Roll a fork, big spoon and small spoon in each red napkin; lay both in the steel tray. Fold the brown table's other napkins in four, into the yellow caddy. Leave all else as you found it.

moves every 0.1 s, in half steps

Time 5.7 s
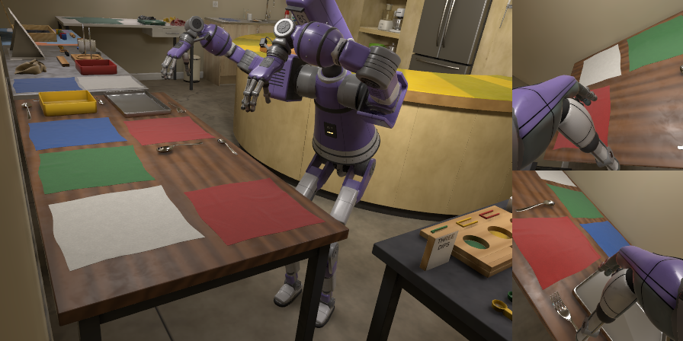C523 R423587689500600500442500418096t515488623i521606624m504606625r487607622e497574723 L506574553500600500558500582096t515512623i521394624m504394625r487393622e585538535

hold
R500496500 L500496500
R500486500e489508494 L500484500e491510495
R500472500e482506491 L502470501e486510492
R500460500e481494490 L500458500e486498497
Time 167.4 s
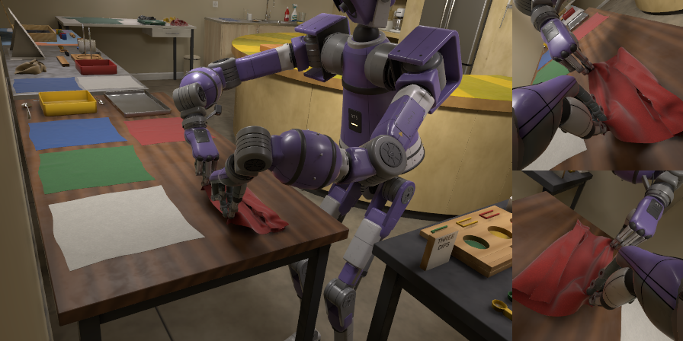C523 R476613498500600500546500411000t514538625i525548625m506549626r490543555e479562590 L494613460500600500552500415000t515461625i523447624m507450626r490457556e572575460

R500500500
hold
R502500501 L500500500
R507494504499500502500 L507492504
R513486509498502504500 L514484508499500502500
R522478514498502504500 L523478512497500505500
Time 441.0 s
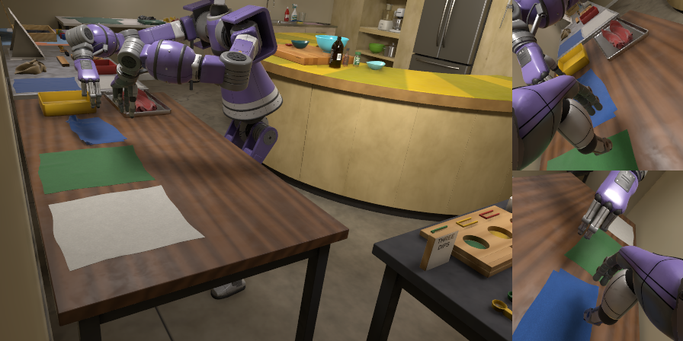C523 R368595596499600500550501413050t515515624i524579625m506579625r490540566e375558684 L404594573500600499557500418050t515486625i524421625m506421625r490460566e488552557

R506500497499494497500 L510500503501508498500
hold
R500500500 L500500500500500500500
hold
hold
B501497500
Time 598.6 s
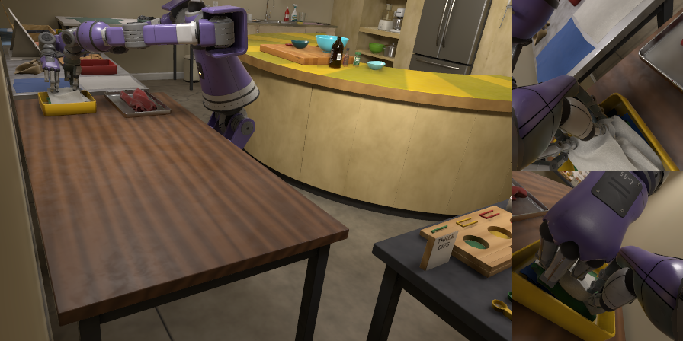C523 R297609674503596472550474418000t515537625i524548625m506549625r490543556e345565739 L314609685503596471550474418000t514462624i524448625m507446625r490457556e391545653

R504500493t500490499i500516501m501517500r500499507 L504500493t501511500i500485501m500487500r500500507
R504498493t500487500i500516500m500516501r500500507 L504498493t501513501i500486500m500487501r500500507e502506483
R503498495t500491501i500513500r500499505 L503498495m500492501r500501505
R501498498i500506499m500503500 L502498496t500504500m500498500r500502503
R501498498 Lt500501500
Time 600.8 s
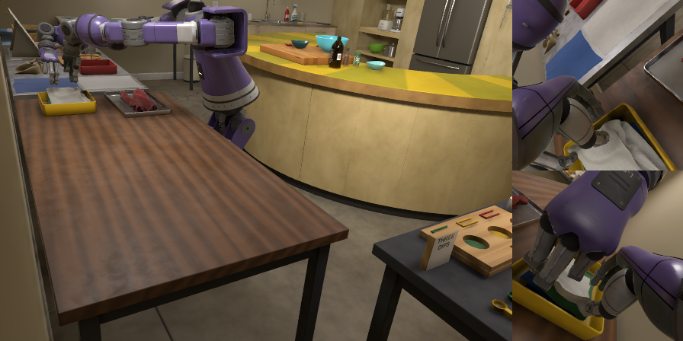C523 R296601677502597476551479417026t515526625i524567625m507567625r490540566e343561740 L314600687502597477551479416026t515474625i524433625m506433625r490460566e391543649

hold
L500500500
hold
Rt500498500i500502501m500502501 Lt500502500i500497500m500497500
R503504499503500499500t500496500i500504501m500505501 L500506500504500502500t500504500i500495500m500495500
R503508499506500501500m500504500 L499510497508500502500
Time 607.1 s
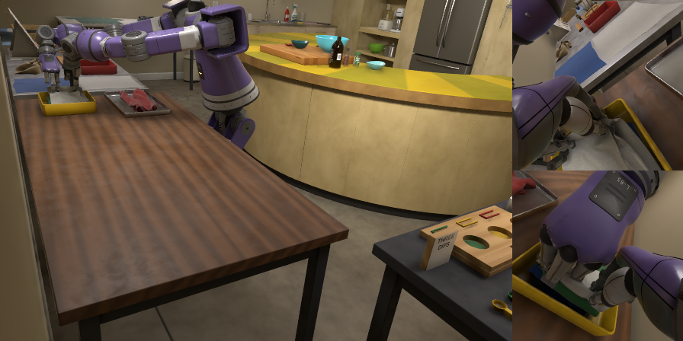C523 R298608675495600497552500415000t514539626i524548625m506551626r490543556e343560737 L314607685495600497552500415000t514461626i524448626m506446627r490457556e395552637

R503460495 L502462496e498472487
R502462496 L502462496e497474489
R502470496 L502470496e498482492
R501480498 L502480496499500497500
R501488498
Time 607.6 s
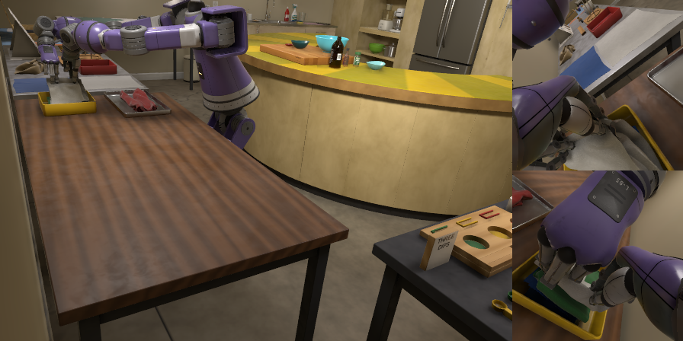C523 R298599674495600497552500415000t514539626i524548625m506551626r490543556e342557738 L315599684496600497552500415000t514461626i524448626m506446627r490457556e395547634

L500498500
hold
hold
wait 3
R501488498 L502488496
R503474495 L503474495
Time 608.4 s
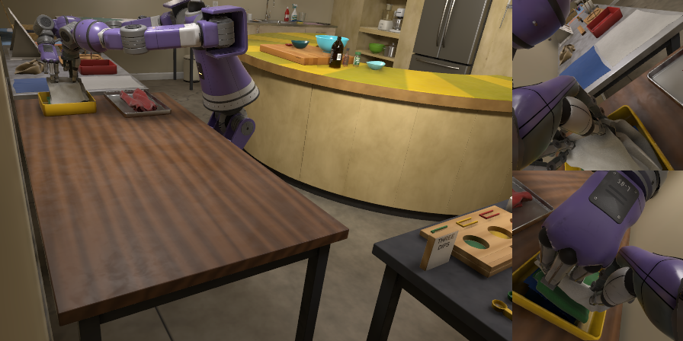C523 R299598674496600497552500415000t514539626i524548625m506551626r490543556e342557738 L315598684496600497552499415000t514461626i524448626m506446627r490457556e394546634

R506460489 L506460489
R507456488 L508454489
R508452486 L508452489
R509454487 L508454486
R509452487 L508454486
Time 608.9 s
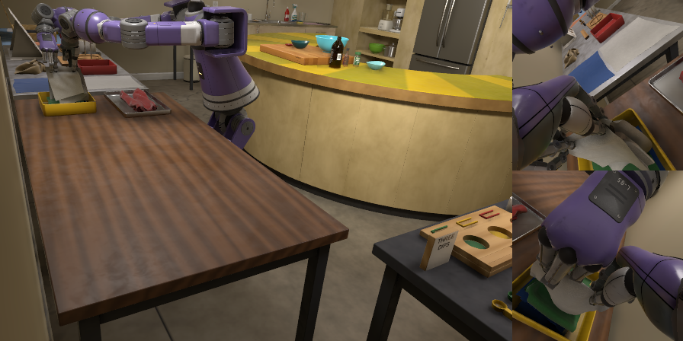C523 R300586670495600497552500415000t514539626i524548625m506551626r490543556e341552737 L317586681496600497552499415000t514461626i524448626m506446627r490457556e396541629

R509454484 L509454487e508470481
R509454484 L509454484e510464481
R510458485 L509456484e509468484
R507464488 L508464486
R505478491 L506478492
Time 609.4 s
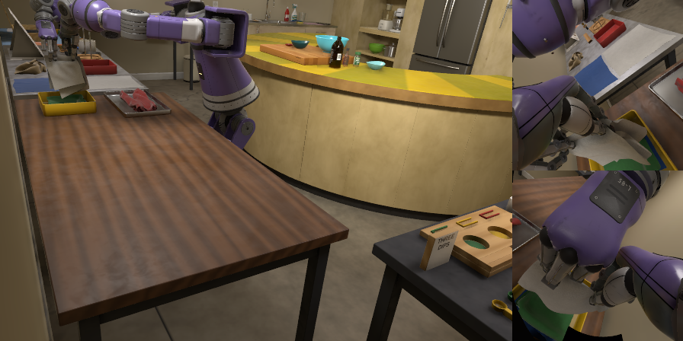C523 R303575667495600497552500415000t514539626i524548625m506552626r490543556e340547734 L319575677496600497552500415000t514461626i524448626m506446627r490457556e397533625

hold
R501498498
L500500500
hold
hold
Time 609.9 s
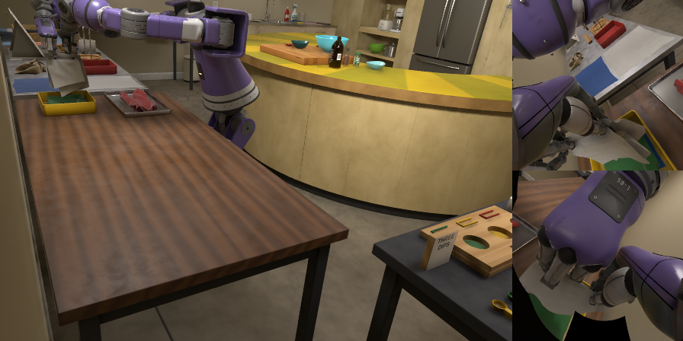C523 R303573666495600497552500415000t514539626i524548625m506552626r490543556e340547733 L320573676496600497552499415000t514461626i524448626m506446627r490457556e398532624

hold
hold
hold
hold
hold
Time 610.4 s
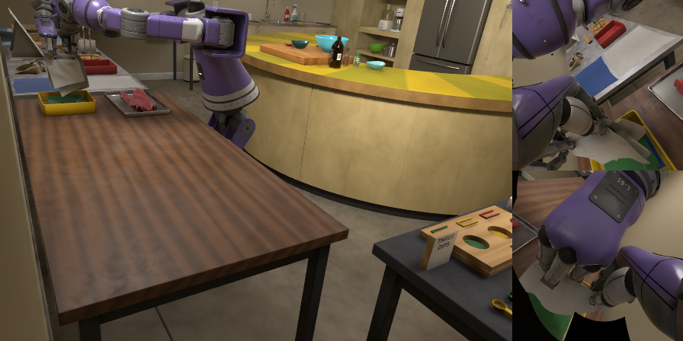C523 R303573666495600497552500415000t514539626i524548625m506552626r490543556e340547733 L320573676496600497552499415000t514461626i524448626m506446627r490457556e398532624

hold
hold
hold
hold
hold
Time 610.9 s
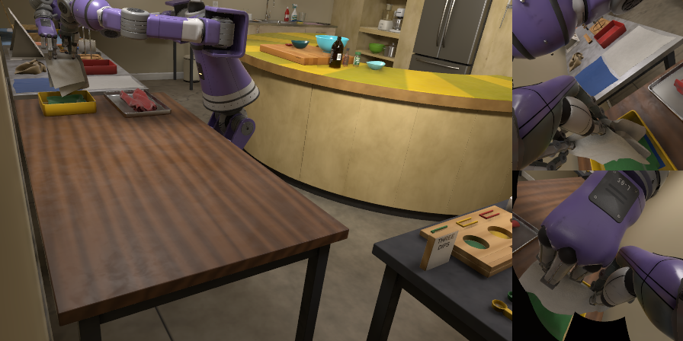C523 R303573666496600497552500415000t514539626i524548625m506552626r490543556e340547733 L320573676496600497552499415000t514461626i524448626m506446627r490457556e398532624

R509496487 L509496487
R519490474 L519492474
R531486460e500494487 L529486459
R535486455 L536486454
R539488453 L539488453
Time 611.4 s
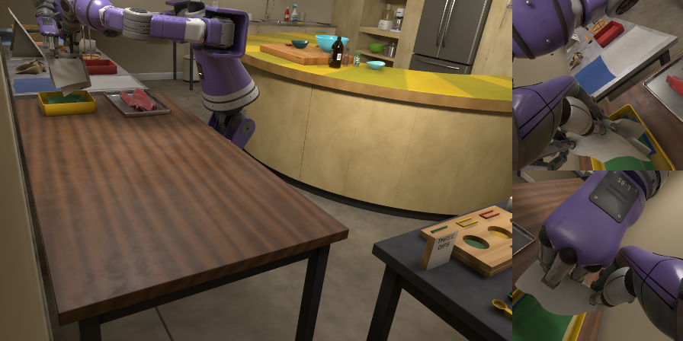C523 R309571658495600497552500415000t514539626i524548625m506552626r490543556e340546730 L326570668496600497552500415000t514461626i524448626m506446627r490457556e403532615

R539492453 L538492455
R539494453 L539494453e540496451
R539498453 L540498451
R541500454 L541498454
R543500455 L543500455
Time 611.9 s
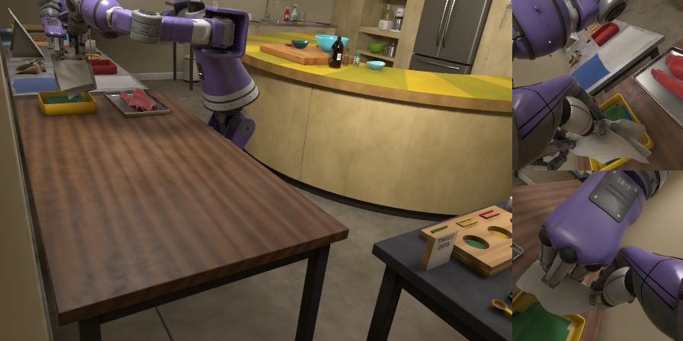C523 R319569647495600498552500415000t514539626i524548625m506552626r490543556e342547724 L335569657496600497552500415000t514461626i524448626m506446627r490457556e413532602

R543498455 L543500455
R542500457 L542500457
R534502466 L534500466500500500500e536498472
R523500478 L523500478
R510500490
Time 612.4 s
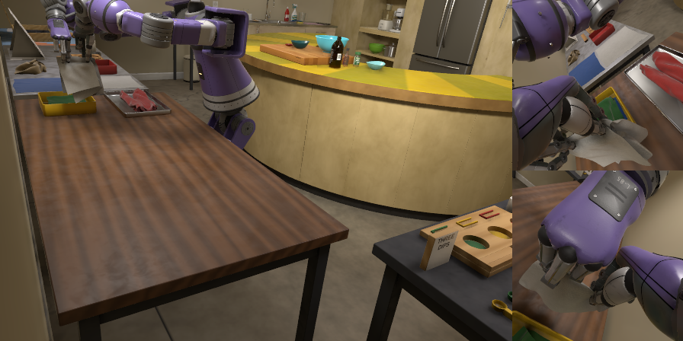C523 R330569636495600498552500415000t514539626i524548625m506552626r490543556e343548718 L346569646495600497552500415000t514461626i524448626m506446627r490457556e424533594

L501500498
hold
L500500500
hold
hold
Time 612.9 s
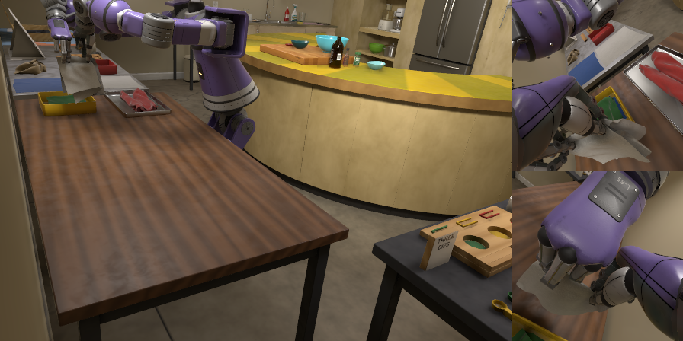C523 R330569635495600497552500415000t514539626i524548625m506552626r490543556e343548718 L346569646496600497552500415000t514461626i524448626m506446627r490457556e424533594

hold
hold
hold
hold
hold
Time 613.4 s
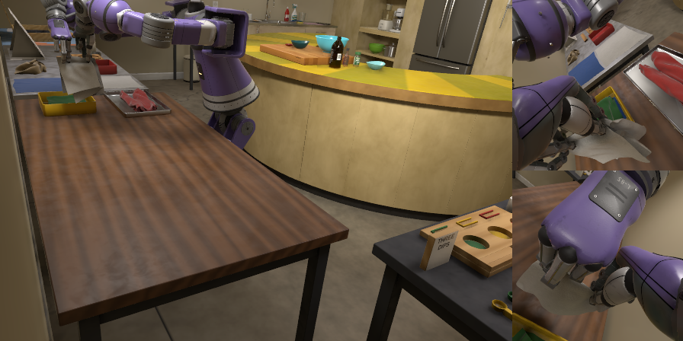C523 R330569635496600497552500415000t514539626i524548625m506552626r490543556e343548718 L346569646496600497552500415000t514461626i524448626m506446627r490457556e424533594

hold
hold
hold
hold
hold
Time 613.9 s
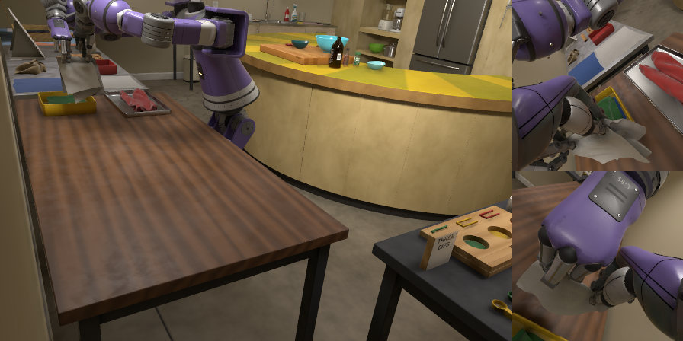C523 R330569635495600497552500415000t514539626i524548625m506552626r490543556e343548718 L346569646496600497552500415000t514461626i524448626m506446627r490457556e424533594

hold
hold
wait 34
R512500491e501494498 L512500491
R525500479 L525500479
R535500469 L536502467
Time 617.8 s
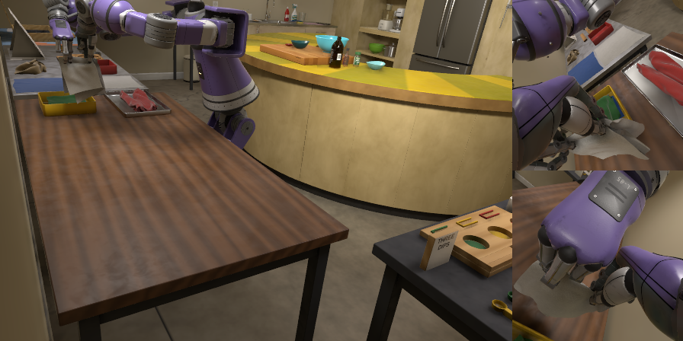C523 R333569633495600497552500415000t514539626i524548625m506552626r490543556e344547717 L350569643496600497552500415000t514461626i524448626m506446627r490457556e427533592

R543504462 L543504462
R545504458499500502500 L544502460
R545504458 L542504459499500502500
R542504459 L542506459
R541506458 L542506457e552500480
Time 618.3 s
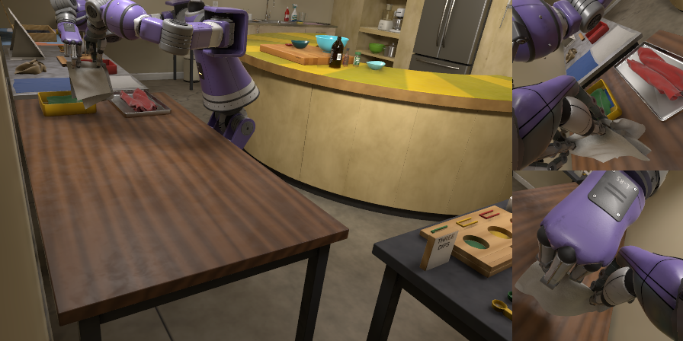C523 R345571622495600497552500415000t514539626i524548625m506552626r490543556e347548709 L362570632494600497552500415000t514461626i524448626m506446627r490457556e440535585

R540506456 L540506456
R540506456497500501500 L538506455
R539508453 L539508453498500499500
R539510448496500500500 L541508449496500498500
R543510446496500498500 L541510445495500497500
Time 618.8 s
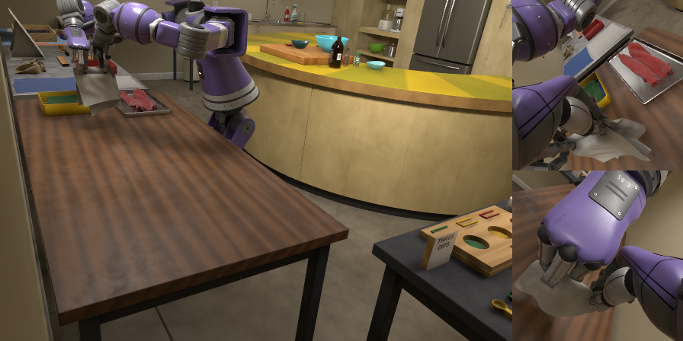C523 R356573609495600495552498415000t514539626i524548625m506552626r490543556e352549700 L372572619495600495552498415000t514461626i524448626m506446627r490457556e453536581

R543512441496500498500 L543512441
R542512443495500497500e525490461 L542514443497500496500
R536516449495500497500e518484471 L537516447496500495500
R525518461494500499500e512486482 L525518461495500497500e526496498
R518524475493500496500e506498494 L516522475493500496500
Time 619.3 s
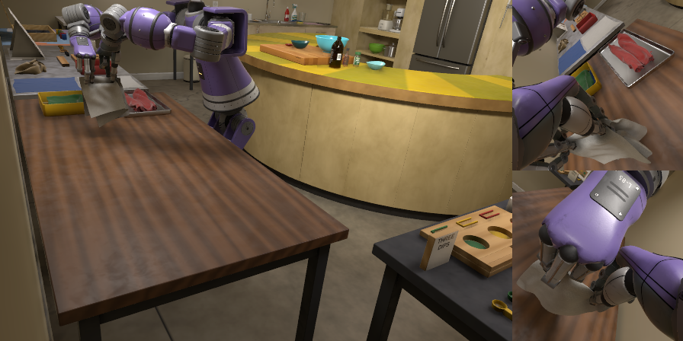C523 R365577595497600491552494415000t514539626i524548625m506552626r490543556e358546690 L382577606497600491552494415000t514461626i524448626m506446627r490457556e464538580

R506534494489500494500e492524514 L506534494489500494500
R496552507484500491500e485552533 L496552507485500490500
R487556516482500491500e483560541 L490556515483500489500
R484554521485500490500 L487554520484500491500
R486554526489500492500 L486552526488500493500
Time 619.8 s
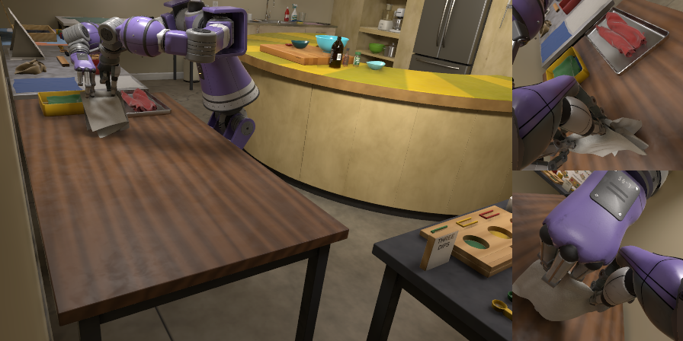C523 R364591598505598479551479417000t514539626i524548625m506552626r490543556e355558698 L380590608505597478551479417000t514461626i524448626m506446627r490457556e460539580

R483548532489500494500 L481548531489500494500
R478548536489500494500 L478546536489500494500
R476546537490500493500 L477544538491500495500
R477546538494500494500 L477544538494500494500
R478544536496500495500 L478544536496500495500
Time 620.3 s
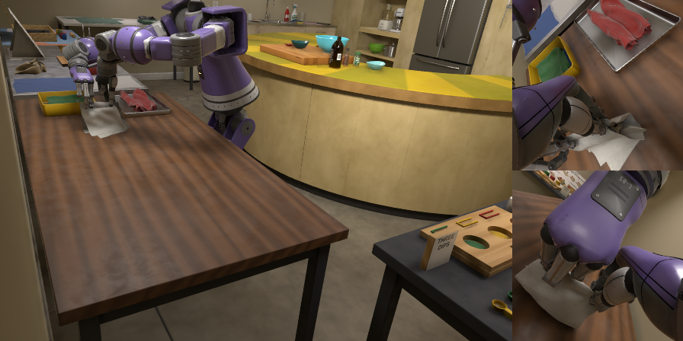C523 R358603607510595471550470419000t514539626i524548625m506552626r490543556e353570710 L375602617511595471549469419000t514461626i524448626m506446627r490457556e448544583

R479544534496498495500 L478544536495500497500
R478544536496498495500 L478544536496500495500e457512516
R477542538497500496500 L477542538
R476542540499500497500 L476540537496500498500
R477540538499500497500 L477540538
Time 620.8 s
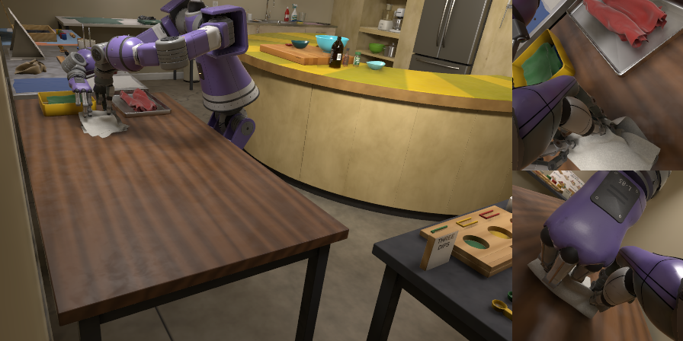C523 R352614617513594468549466420000t514539626i524548625m506552626r490543556e354577719 L369614627514593467548465420000t514461626i524448626m506446627r490457556e437548587

R478538536498500499500 L477538538498500499500
R482528529498500499500 L484528530
R487520520 L489518521
R495510509 L495510509
L499504502
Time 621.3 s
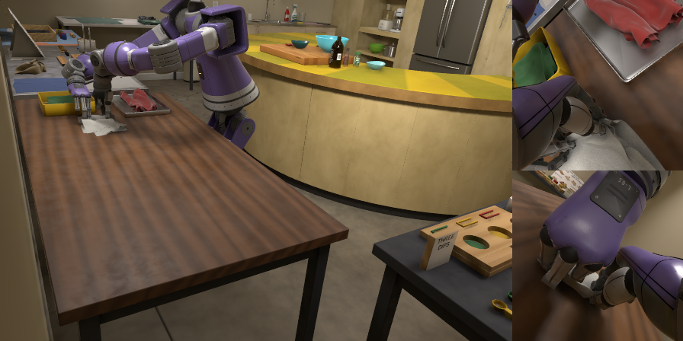C523 R349620623514593467549465420000t514539626i524548625m506552626r490543556e355581724 L366620633514593467548464420000t514461626i524448626m506446627r490457556e430552591

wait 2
Lt503483494m499508495
Rt502509497i500501500m500499498r500499502 L499500502t502490497i499502499m500503497r500501502
R497500501t502495499i501512502m500510500r500497506 Lt502505499i500491500m500492498r500502506
Rt501485499i500520501m500518500r500499507 Lt501514499i500484501m500486499r500501507
Rt502483499i500520501m500516500r500499506 Lt501517499i500485500m500484500r500500507
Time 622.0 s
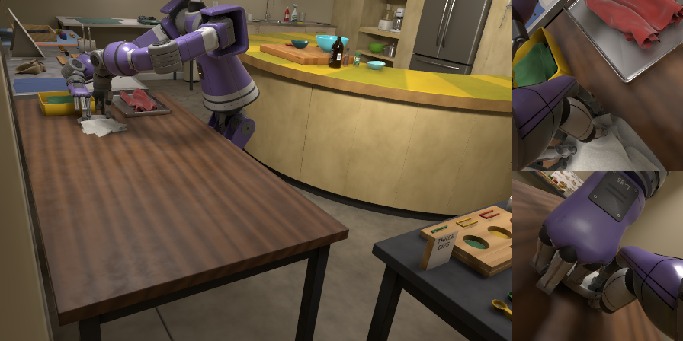C523 R349620623514593467549465420016t515531625i524560627m506565626r490541562e355581724 L365620633514593467548464420018t515469625i524436627m506436625r490459562e430552591

Ri499514499m500510500r500499505 Li499489499m500490500r500501505
Rt500495500i500507499 Lt500505500
Rt500499500 Lt500501500
hold
Li501500500
Lm500501500
R499500502 L499500502
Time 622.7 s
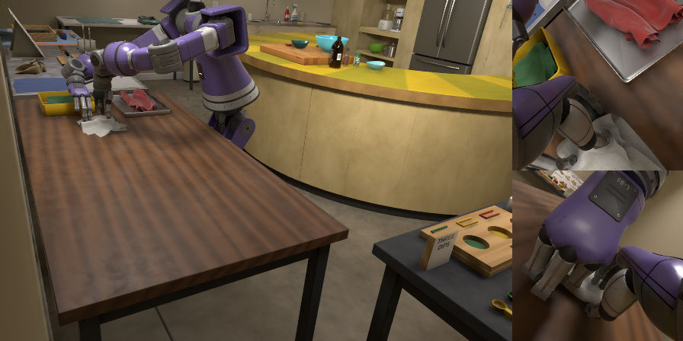C523 R349620623514593467549465420033t515523624i524571626m506571625r490540566e355581724 L365620633514593467548464420032t515477625i524429625m507430625r490460566e430552591

R498500504 L498500504
R497500505 L497500505
R497500505 L497498505
R496498507 L494498506
R495496509502500501500 L493496510504500502500
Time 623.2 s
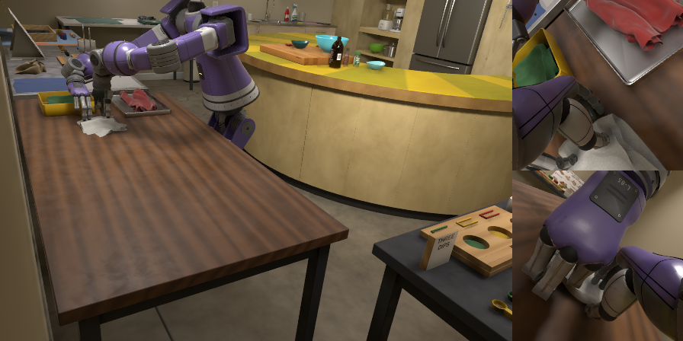C523 R348619624514593467549465420033t515523624i524571626m506571625r490540566e355581725 L364619634514593467548465420032t515477625i524429625m507430625r490460566e429552592

R493496512504500502500 L493494512
R493494512505500503500 L493492512504500502500
R491488513507500504500 L492488514506500506500
R490484515509500505500 L491484513508500506500
R493478512509500505500 L492478511511500506500
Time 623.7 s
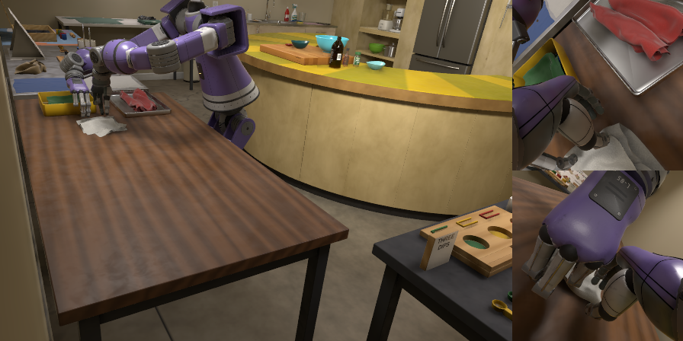C523 R345617628511596473550471418033t515523624i524571626m506571625r490540566e352578727 L362616638510596473550471418032t515477625i524429625m507430625r490460566e429552592

R495470509511500506500 L494472511512500507500
R495460504515500510500 L497462505515500510500e519488485
R500452500518500512500 L500452500517500511500
R505446496521500511500 L504446493519498510500
R506442489519500510500 L506444492521500511500
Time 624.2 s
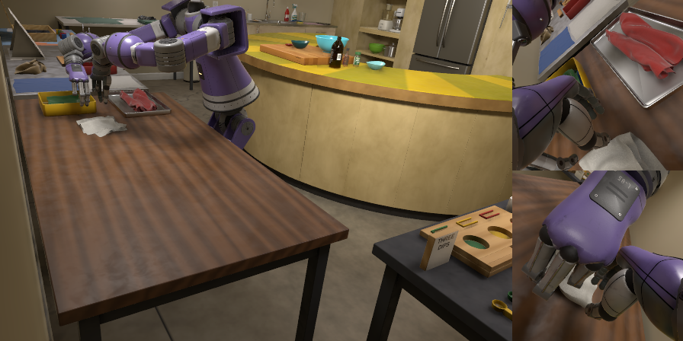C523 R345604629501599488551489415033t515523625i524571626m506571625r490540566e348569725 L361604639501599488552489415032t515477625i524429625m507430625r490460566e435550589

R507448488517500511500 L506448489519500510500
R507456490515500510500 L506458489516500509500
R505474496511498506500 L504476493509500505500
L501492498
R498500499
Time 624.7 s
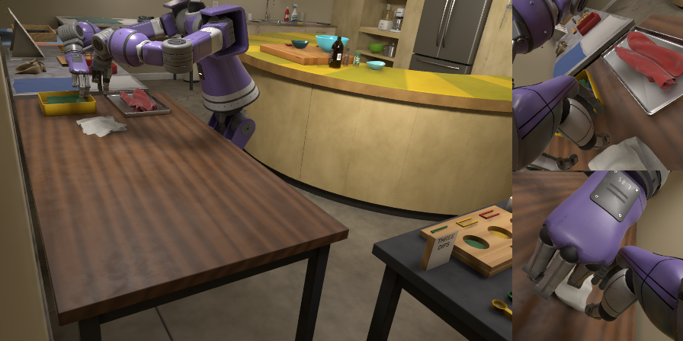C523 R346597628495600498552500415033t515523625i524571626m506571625r490540566e346561719 L362596638496600497552500415032t515477625i524429625m507430625r490460566e441549586

hold
R499498502500502500500t500498500i500502500m500502500 L502500496500498500500t500503500i500498500m500497500
R500496509500508500500t500494500i500506500m500506500 L512498486500492500500t500506500i500494500m500494500
R497494519501512498500t500495500e492494528 L524494472501484498500
R496494528502518496500 L535492460504474497500
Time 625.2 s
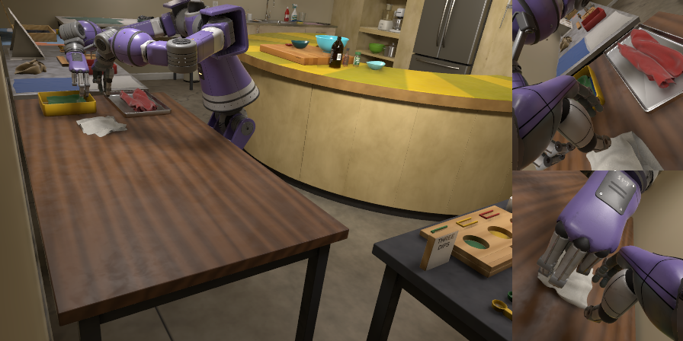C523 R345596630496600498546500411043t515518624i524576626m506576625r490540566e345560721 L366595634497600497559500420043t515482625i524424625m507425625r490460566e445549584

R496492532502524496500 L542492452504468497500
R499494531500524496500 L542494452504468497500e568484484
R501494528500524496500 L536492458504468497500
R507496522503526495500 L532496462502466496500
R511498517503526495500 L529500468502466496500
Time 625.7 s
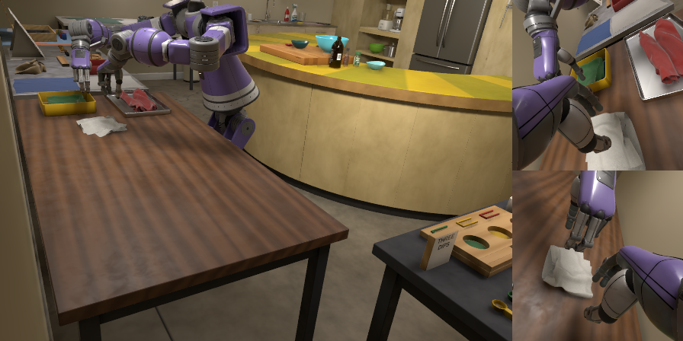C523 R346594638500600500524500403044t515518624i524577626m506576625r490540566e344561732 L376594622500600500582500442044t515483625i524423625m507424625r490460566e462545580

R514500512500524496500 L526500473504468497500
R517502511499524497500 L524500477505468498500
R519504510500526496500 L524502477504466497500
R519504510500526496500 L523504478504466497500
R519504510500526496500 L519506481503466499500
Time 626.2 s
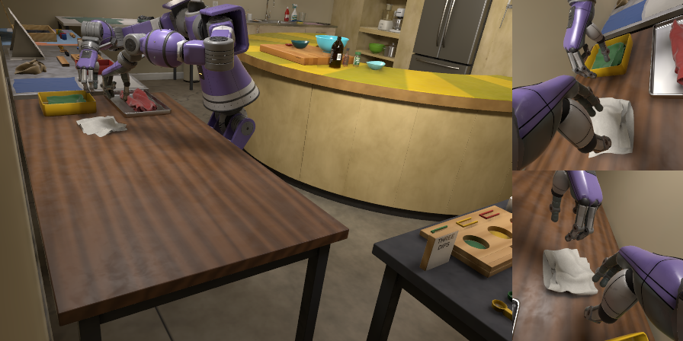C523 R350595640503600500503499400044t515518624i524577626m506576625r490540566e344562737 L382594616501600503595500467044t515483625i524423625m507424625r490460566e474544580

R521506511500524496500 L517506484503468499500
R518508512500524496500 L516508488504468500500
R517508511500526496500 L512508491504468500500
R519508508500526496500 L509508496505466498500
R519510508500528496500 L507508499505466498500
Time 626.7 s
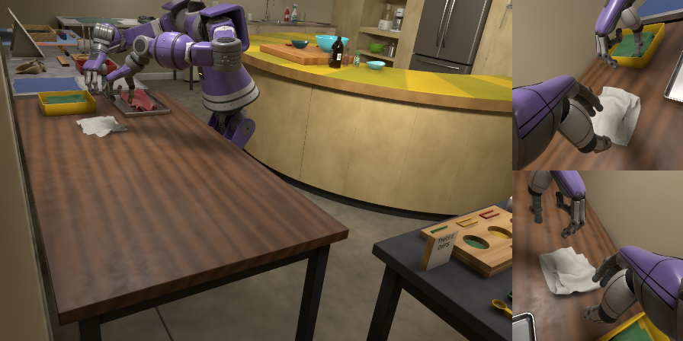C523 R356597644508600498476500403044t515518624i524577626m506576625r490540566e345565740 L386597614500600508600500502044t515483625i524423625m507424625r490460566e480545581

R518512505498528495500 L506510501504466500500
R518512501497528496500 L505514503504468502500
R520514497497528496500e506514492 L505516503506468501500e498504499
R520518497498528495500 L504518505506468501500e496504500
R521522495498528495500 L504520505504466500500
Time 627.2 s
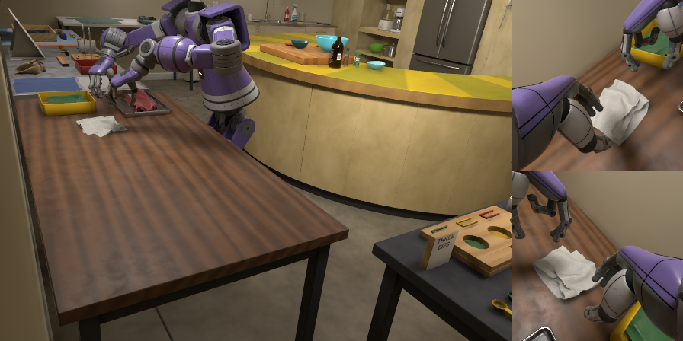C523 R361601643511599493451500413044t515518624i524577626m506576625r490540566e347570739 L387601614496599512595500532044t515483625i524423625m507424625r490460566e480546581

R521520495498528495500 L504522505504468500500
R516516495497522496500 L504516502504474502500
R509510496498512499500 L503510504504484502500
R506506497501506498500 L501506503502492501500
hold
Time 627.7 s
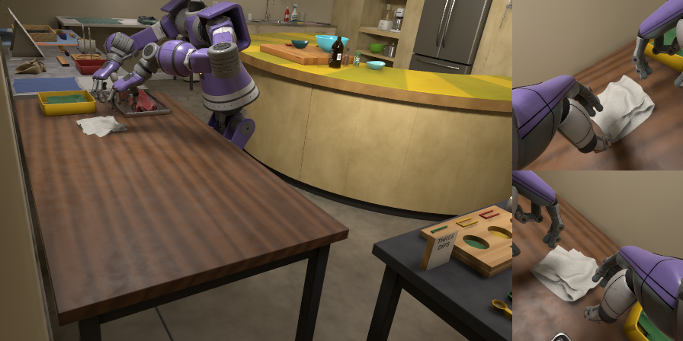C523 R365604642513599491439500421044t515518624i524577626m506576625r490540566e349574736 L388604615492599514588500548044t515483625i524423625m507424625r490460566e478549581

R500500500500500500500
hold
R501502498t500505500i500496500m500497500 Lt500495500i500503500m500503500
R507506490i500494500m500495500 L495504504i500505500m500505500
R516512479500498500500t500502500i500498500m500498500 L491512509
R521520470498496499500t500505499i500497499m500498499r500500499 L487520511502502501500t500496500i499501500m500501500
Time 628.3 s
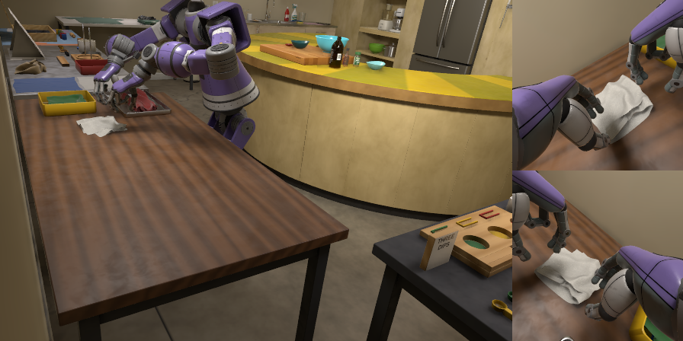C523 R367606639513599491440500420036t515522624i524572626m506573625r490540566e350575734 L386606616493599514588500547035t515478625i524428625m507429625r490460566e477550581

R520526467498494499500t500501500i500499500m500498500r500501500 L486526513t501491498i499503499m500503499r500499498
R518530475498494499500t500504500i500497500m500498500r500500499 L488530509502502501500t500498500i500501500m500501500r500499500
R511534483499494497500t500506499i499495499m500496499r500500497 L490534506t500502500r500500501
R505536491t500499500i499500500m500499500r500500501 L495538502
R499538497i500502500r500500501 L496538500t500503500
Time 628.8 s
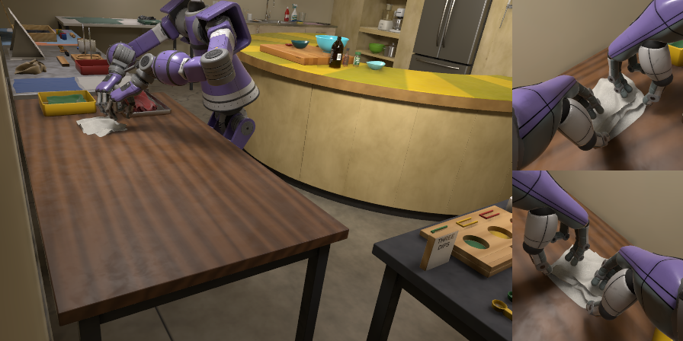C523 R370615634515598491443501418028t515526624i523569625m506570625r490540565e353580730 L384615618492599515589500546032t515476624i524429625m507430625r490460566e473555582

R498534499r500500502e503508506 L498532499
R498524499m500501500 L498522499
L500512500
L500504500
hold
hold
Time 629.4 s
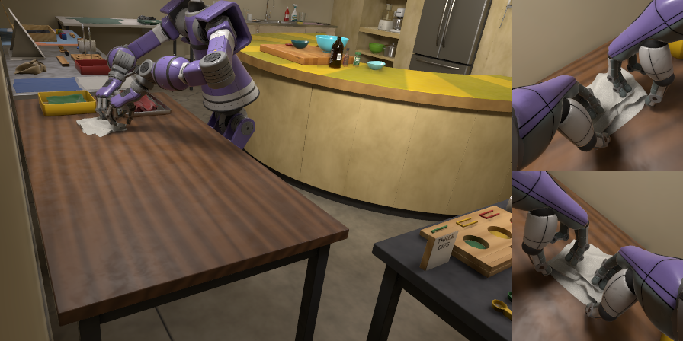C523 R370619634515598490443500418033t515523624i524571625m506571625r490540566e354581731 L384619618492599515589500546033t515477624i524429625m507430625r490460566e473557583

R498506499495500504500 L500504500497500505500
R498510499489500508500 L498508499493500512500e509502500
R500510500485500510500 L500510500492500514500
R500508500486500509500 L500508500492500514500
R500506500493500505500
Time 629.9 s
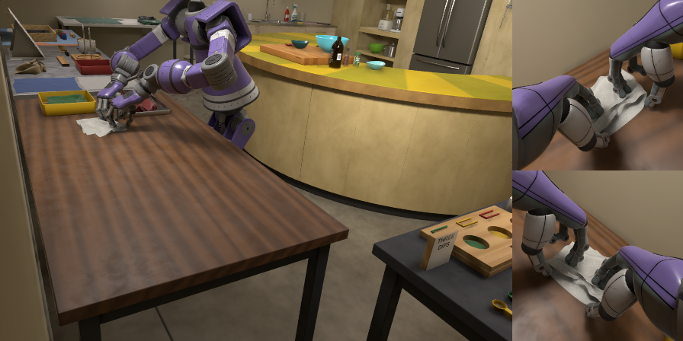C523 R369621633509598482444490418033t515523624i524571625m506571625r490540566e356584734 L383621618483598510588511546033t515477624i524429625m507430625r490460566e475559583

hold
hold
L500502500
R500502500 L500504500
R500506500 L500506500
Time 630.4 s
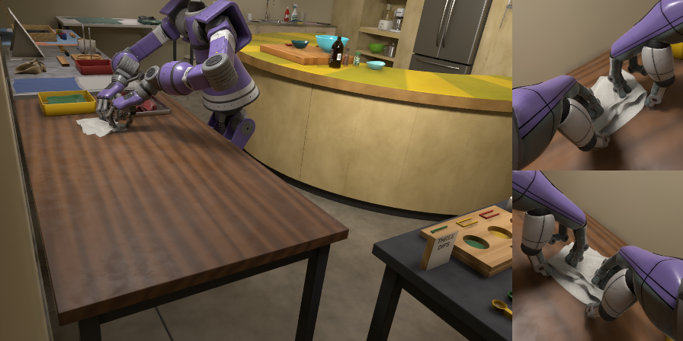C523 R369621633508598481444488418033t515523624i524571625m506571625r490540566e356584735 L383621618482598509588512546033t515477624i524429625m507430625r490460566e475559583

R501506498 L497506501
R501506498 L497506501
R501508498 L498506499
L500508500
R500506500
hold
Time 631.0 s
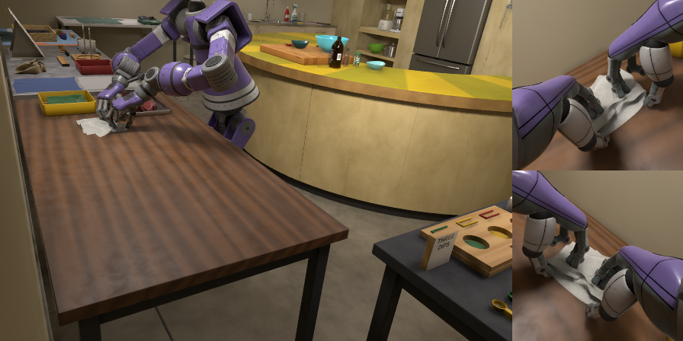C523 R369622633508598481444488418032t514523624i524571625m506571625r490540566e356585735 L383622618482598510588512546033t515477624i524429625m507430625r490460566e475560584

Lt500501501
hold
Rt501499501
hold
Rt501502500i500498500m500498500 Lt500498500i500503500m500502500
Rt501505500i500495500m500496500 Lt500495500i500505500m500505500
Rm500496500 L499506497i500505500
R498504499t500505500i500495500m500496500 Li500505500m500505500
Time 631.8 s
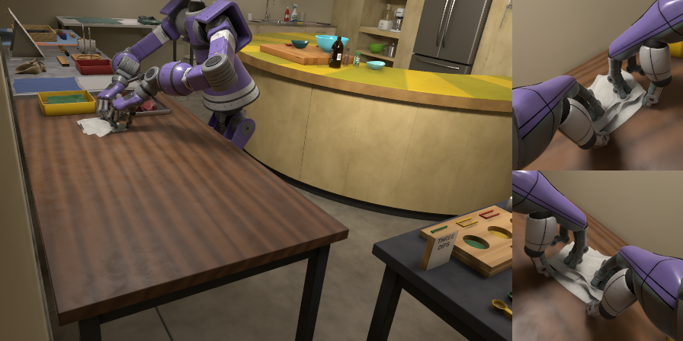C523 R370622633508598481444488418026t515526625i524566625m506567625r490540566e356585735 L383622618482598510588511546025t515474624i524434625m507434625r490460566e475560584

Rt500505500i500495500m500496500 Lt500495500i500505500m500505500
Rt500505500i500495500m500496500 L498504499t500495500i500505500m500505500
R498506499t500505500i500495500m500496500 Lt500494500i500505500m500505500
Rt500505500i500495500m500496500 Lt500495500i500505500m500505500
Rt500506500i500495500m500496500 Lt500494500i500505500m500505500
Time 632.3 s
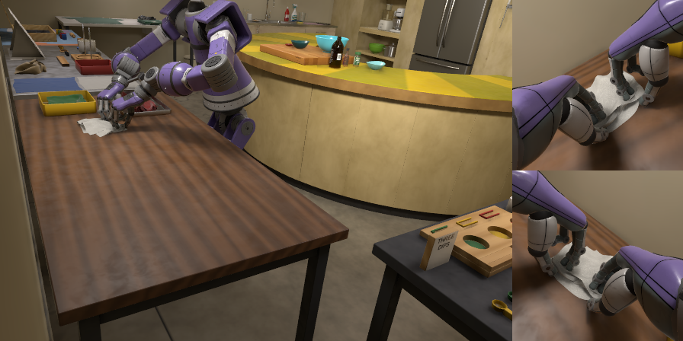C523 R369622633508598481444488418013t515531625i524559625m506561625r490540566e356585735 L383622618482598510588512546012t515469625i524441626m507442625r490460566e475560584

Rt500506499i500495500m500495500 L501506498t500494500i500506500m500505500
Rt500507499i500495500m500495500 Lt500493500i500506500m500505500
Rt499506500i500494500m500495500 Lt500493500i499506500m500506500
Rt499505500i500494500m500495500 L498506499500500500500t500491499i499507499m500506500
R500506500t499506500i500493499m500495500 Lt500489499i500507499m500506500
